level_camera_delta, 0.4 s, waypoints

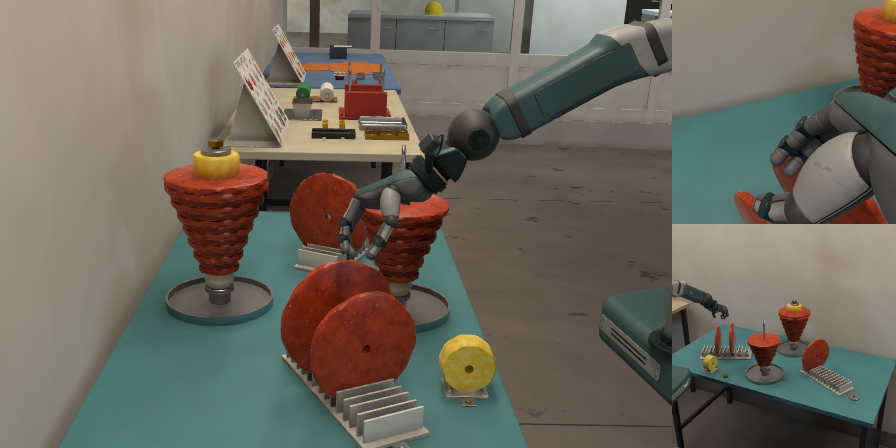R 44 401 1099, -33 78 -53, -77 11 63, 28, tips 15 25 124, 21 68 125, 4 68 125. Base. Camera 665, 1 31 95, 100 -2 0

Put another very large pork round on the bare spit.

R501500500500500500499t500501500i500499500m500500500 B413506416
